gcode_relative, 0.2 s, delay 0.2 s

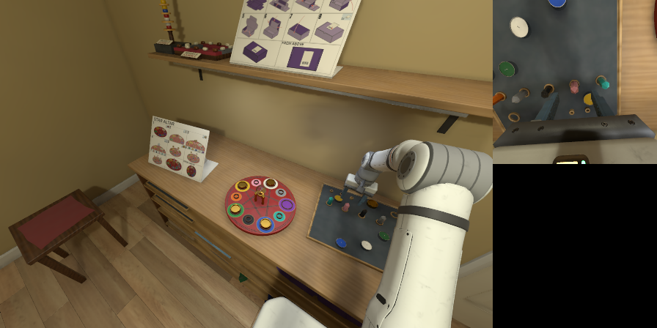R 677 72 97, 1 1 -100, 0 100 1, 62. Base. Camera -6 197 743, 63 42 -65, 55 -83 0

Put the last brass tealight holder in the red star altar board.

G91 G1 X31.2 Y-31.6 Z-7.6
